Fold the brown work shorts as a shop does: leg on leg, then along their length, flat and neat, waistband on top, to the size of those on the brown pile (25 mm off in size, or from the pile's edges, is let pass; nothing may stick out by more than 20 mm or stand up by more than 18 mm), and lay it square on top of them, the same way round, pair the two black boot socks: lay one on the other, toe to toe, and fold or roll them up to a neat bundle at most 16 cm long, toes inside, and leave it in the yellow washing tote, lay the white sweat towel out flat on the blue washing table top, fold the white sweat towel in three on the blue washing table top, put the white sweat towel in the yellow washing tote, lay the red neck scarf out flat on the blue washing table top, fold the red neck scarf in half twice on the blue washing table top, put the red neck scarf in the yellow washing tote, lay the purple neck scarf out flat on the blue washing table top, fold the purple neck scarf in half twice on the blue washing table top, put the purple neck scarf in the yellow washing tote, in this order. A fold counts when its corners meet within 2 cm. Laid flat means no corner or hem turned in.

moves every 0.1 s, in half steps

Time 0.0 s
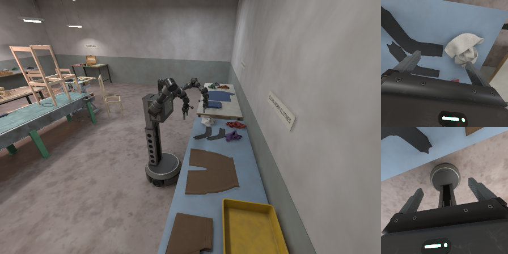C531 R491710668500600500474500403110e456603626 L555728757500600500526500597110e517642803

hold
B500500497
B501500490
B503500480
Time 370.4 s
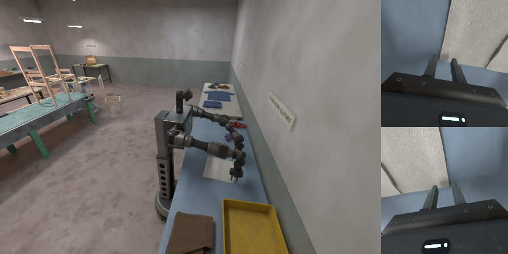C531 R605787500493600502597508476033e561684480 L622787565493600502403492525032e588684601

R500520500 L500520498
R498514500 L498516500e496520499
R500510500 L500510500e496518499
Le498510498
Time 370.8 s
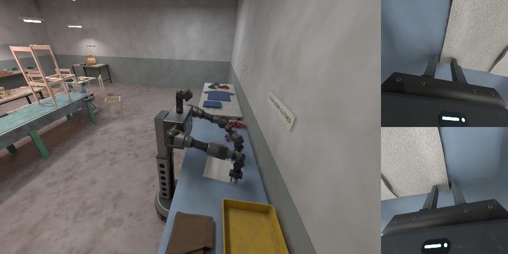C531 R605790500493600502597507475033e561687481 L622790565494600502403493525032e587688600

hold
hold
hold
hold
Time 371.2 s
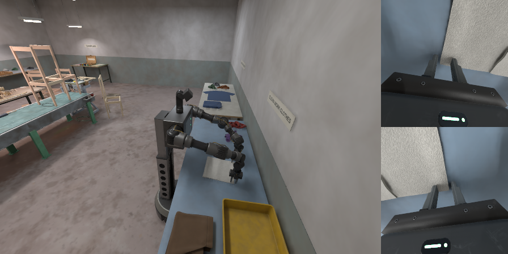C531 R605790500493600502597507476033e561687482 L622790565494600502403493525032e587689600

hold
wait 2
R498500500
R498502500 L500502500
R500506500 L500504500
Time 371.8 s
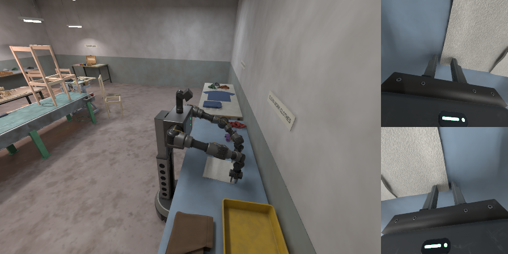C531 R605790500493600502597507475033e561687481 L622790565494600502403493525032e587689600

R500506500 L500506500
R500506500 L500506500
R498506500 L498506500
hold
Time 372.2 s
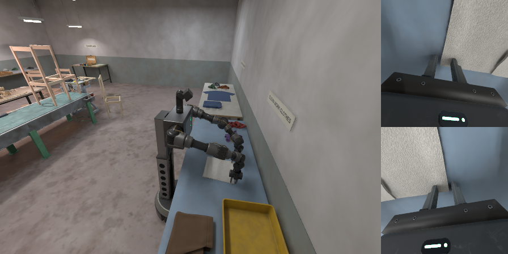C531 R605792500493600502597507476033e561688482 L622792565494600502403493525032e586690600

hold
hold
R498504500500500502496 L498504500500500502496
R496504501 L496504501501500504500
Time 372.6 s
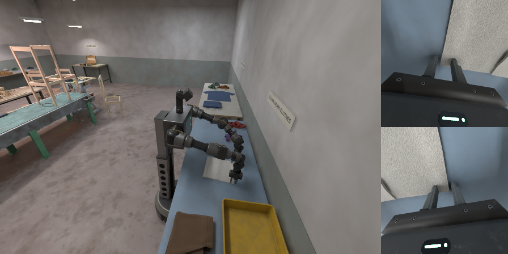C531 R605792500493600502597508476029e561688482 L622792565493600502403492525030e586690599

R494504501501500504491 L492504501501500504491
R492504501501502504500 L494504501501500504500
R492504501501502506494 L494504501501500506494
R492504503501500506500 L492504501503500506500
